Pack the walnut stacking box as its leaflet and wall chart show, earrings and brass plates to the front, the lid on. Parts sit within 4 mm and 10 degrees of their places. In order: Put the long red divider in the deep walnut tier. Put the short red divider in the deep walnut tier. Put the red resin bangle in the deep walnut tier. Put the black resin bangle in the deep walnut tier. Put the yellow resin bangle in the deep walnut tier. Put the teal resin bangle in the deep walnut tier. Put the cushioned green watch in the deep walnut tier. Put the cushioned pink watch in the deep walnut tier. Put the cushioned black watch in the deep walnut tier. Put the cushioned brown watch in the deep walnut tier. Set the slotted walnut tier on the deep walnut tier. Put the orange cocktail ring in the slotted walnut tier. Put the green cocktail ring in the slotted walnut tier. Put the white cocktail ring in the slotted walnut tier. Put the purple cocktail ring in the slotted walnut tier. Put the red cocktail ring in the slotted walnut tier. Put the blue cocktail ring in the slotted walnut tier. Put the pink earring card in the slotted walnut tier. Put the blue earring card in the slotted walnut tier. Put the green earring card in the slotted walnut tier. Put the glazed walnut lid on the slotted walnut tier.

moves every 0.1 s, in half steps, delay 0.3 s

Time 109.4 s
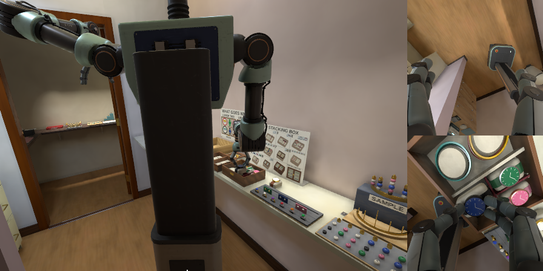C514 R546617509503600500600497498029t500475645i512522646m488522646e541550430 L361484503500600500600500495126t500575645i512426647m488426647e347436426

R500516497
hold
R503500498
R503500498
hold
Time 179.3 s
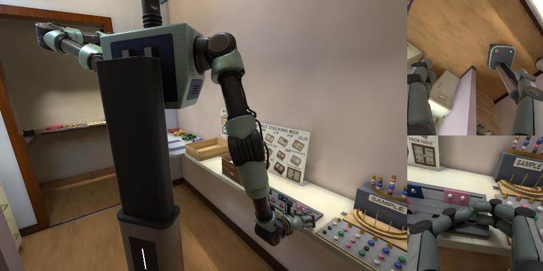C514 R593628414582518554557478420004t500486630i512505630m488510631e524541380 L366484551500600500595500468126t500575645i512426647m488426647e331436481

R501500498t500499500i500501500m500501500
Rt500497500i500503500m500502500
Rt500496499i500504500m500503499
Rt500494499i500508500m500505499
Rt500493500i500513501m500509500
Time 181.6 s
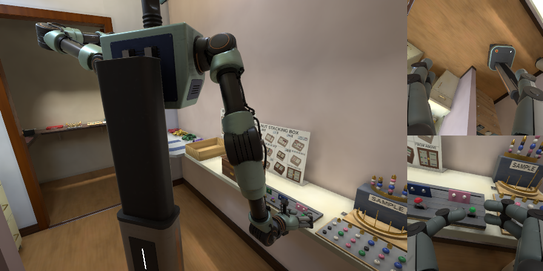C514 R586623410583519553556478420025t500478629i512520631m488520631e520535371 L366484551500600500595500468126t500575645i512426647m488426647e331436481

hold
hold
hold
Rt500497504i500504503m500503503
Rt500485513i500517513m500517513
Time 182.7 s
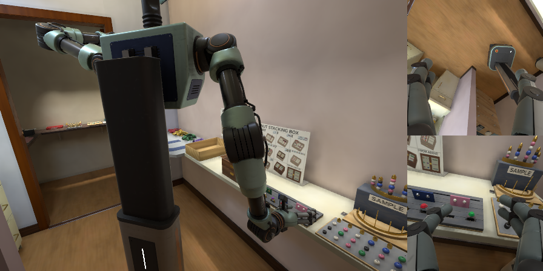C514 R585619410582518553556478420105t500440648i512562649m488561649e519532367 L366484551500600500595500468126t500575645i512426647m488426647e331436481

Rt500501499i500500499m500501499
R502498507498496503500t500510500i500490500m500490500
R504496518497492508500t500512500i500488500m500489500
R506494529494486511500t500511500i500489500m500489500
R507492538490480513500t500508499i500489499m500490499
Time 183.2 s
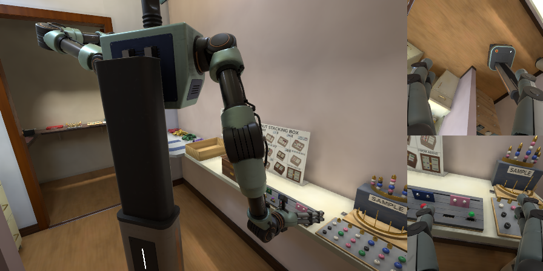C514 R585619410582519554557478421124t500428646i512569647m488570647e519532366 L366484551500600500595500468126t500575645i512426647m488426647e331436481

R505492536488478513500t500506500i500489500m500490500
R505492534485478514500t500505500i500489500m500489500
R507492530483476512500t500506500i500488500m500488500
R506494525483476510500t500507500i500488500m500489500
R507496520482476507500t500508500i500488500m500489500
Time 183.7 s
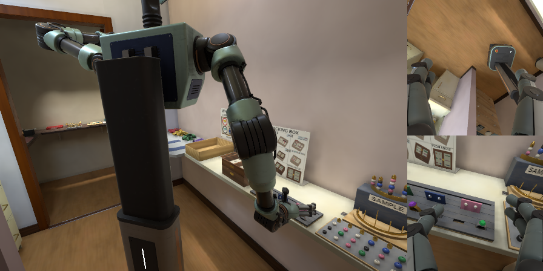C514 R586618419570532563570479432094t500442646i512553647m488554647e526525360 L366484551500600500595500468126t500575645i512426647m488426647e331436481

R507496518482476507500t500509500i500488500m500488500
R506496515482476507500t500509500i500488500m500488500
R505494516481476506500t500509500i500488500m500488500
R506496512479478504500t500509500i500488500m500488500
R506498509480478503500t500511500i500488500m500487500
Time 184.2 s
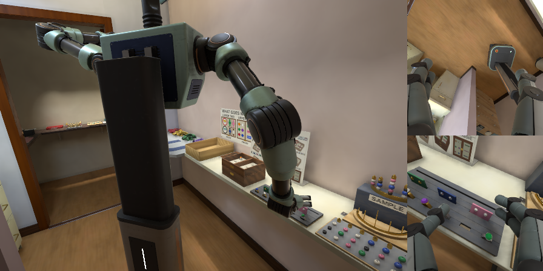C514 R587617426551549571586475456063t500454646i512533647m488535647e537517357 L366484551500600500595500468126t500575645i512426647m488426647e331436481

R504498508480476503500t500512500i500488500m500487500
R504496508480476503500t500512500i500495500m500494500
R505496506480478503500t500513500i500495500m500494500
R506498505479478502500t500513500
R505498504480478500500t500502499i500497499m500496499
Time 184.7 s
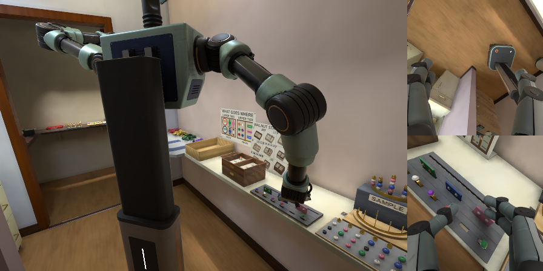C514 R588617428535563570593472478033t500468646i512518647m488519647e550509358 L366484551500600500595500468126t500575645i512426647m488426647e331436481

R505498504480478500500t500502500i500499500m500498500
R504498501480480500500t500503499i500499499m500498499
R503498500477480500500t500508498i500497499m500497499
R503500500477480500500t500501500i500499500m500501500
R505500496478480499500t500500501m500501500
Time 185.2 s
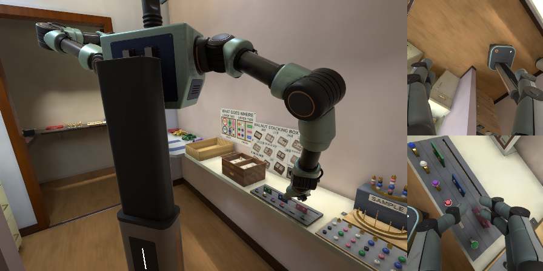C514 R589617429521575562596471502018t500479646i512515647m488514647e561501362 L366484551500600500595500468126t500575645i512426647m488426647e331436481

R504500495478480499500t500502499i500498499m500498499
R502500494477480500500t500500501i500501500m500501500
R502500491477482500500t500503499i500498500m500498500
R502500487476484499500t500505498i500497499m500497499
R502500484476486499500t500501500i500501500m500501500
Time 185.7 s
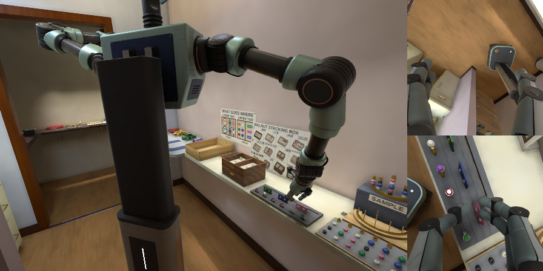C514 R590618429511587548593473526012t500484645i512513646m488513646e569496367 L366484551500600500595500468126t500575645i512426647m488426647e331436481

R503502482476488499500i500502501m500502501
R501504478474488501500i500503501m500503501
R500504473473490500500
R498504466473494500500
R499504462472496501500
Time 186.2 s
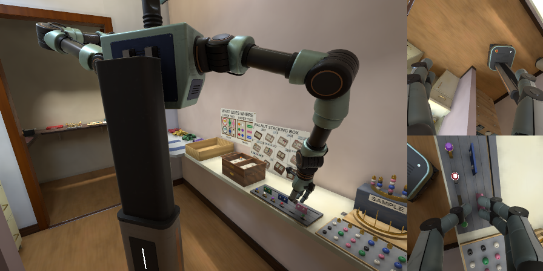C514 R590618424506596528588481544011t500485645i512513646m488513646e574493372 L366484551500600500595500468126t500575645i512426647m488426647e331436481

R499504464476498502500
R499504472482500501500
R497502480489500502500
hold
hold
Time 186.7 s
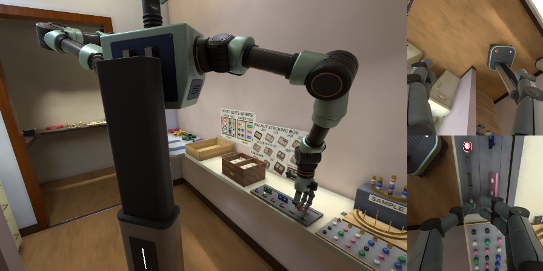C514 R590620414505600504586494551012t500485645i512514646m488514647e574494373 L366484551500600500595500468126t500575645i512426647m488426647e331436481

R501510498500498497500
R501524498
R500528497498498499500
R500524497
R498520499
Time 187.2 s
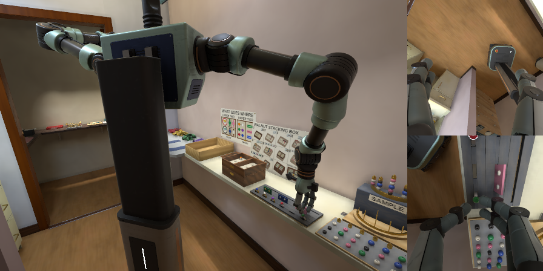C514 R590622413505600502585495552012t500485645i512514646m488514647e571499371 L366484551500600500595500468126t500575645i512426647m488426647e331436481

R498514499
hold
hold
hold
Rt500504500i500495500m500495500
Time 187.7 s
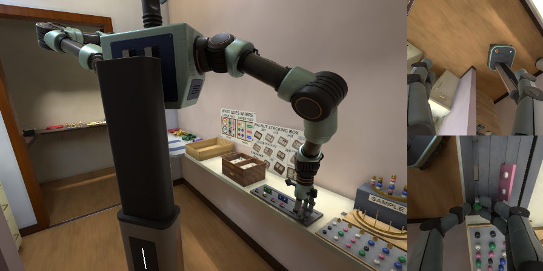C514 R590628413505600501585495553012t500485645i512514646m488514647e565506369 L366484551500600500595500468126t500575645i512426647m488426647e331436481

hold
Rt500505500m500495500
Rt500499500i500499500m500495500
Rt500499500m500495500
Rt500503499i500497499m500498499
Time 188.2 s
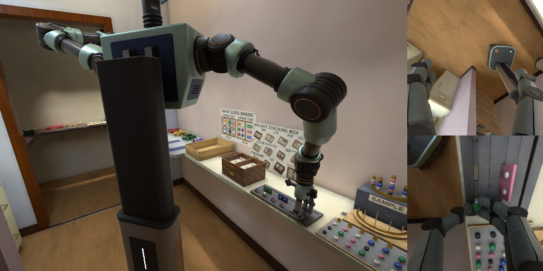C514 R590627413505600501585495553006t500488645i512511647m488511647e565506369 L366484551500600500595500468126t500575645i512426647m488426647e331436481

Rt500507498i500496499
Rt500505498m500499498
Rm500497499
Rt500503499i500496498
R500492500m500497499
